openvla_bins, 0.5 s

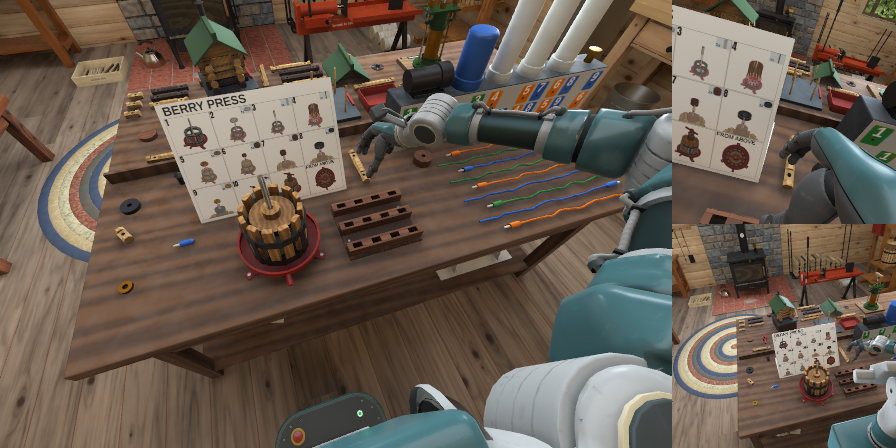R 76 -159 704, -38 58 72, -14 -80 58, 69, tips 15 5 125, 23 89 126, 6 89 125, -10 40 65, -21 39 59. Base. Camera 629, 0 -58 -82

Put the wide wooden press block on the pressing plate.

200 98 182 129 155 162 197 128 126 128 128 130 128 128 130 128 128 128 128 128 128 129 128 128 128
